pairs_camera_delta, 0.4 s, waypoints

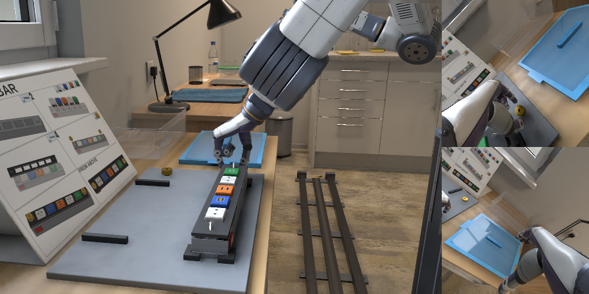R 133 -222 1213, 0 96 28, -99 -4 13, 96, tips 15 -12 123, 21 106 124, 4 106 125, -13 107 122, -28 104 102. L 26 42 1001, 0 96 28, 91 12 -39, 20, tips 15 -22 124, 15 -72 125, 6 -43 74, -10 -40 66, -21 -39 60. Base. Camera 368, 0 -96 -28

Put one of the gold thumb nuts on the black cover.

R: position x=+0 y=+0 z=+0 | L: position x=+0 y=+13 z=+4 rotation rx=+0.1 ry=+0.0 rz=+0.0 grip=-1 thumb thumb_x=+0 thumb_y=+0 thumb_z=+0 index index_x=+0 index_y=+0 index_z=+0 middle middle_x=+0 middle_y=+0 middle_z=+0 ring ring_x=+0 ring_y=+0 ring_z=-1 little little_x=+0 little_y=+0 little_z=+0 | base forward=+0 left=+0 turn_left=+0.0
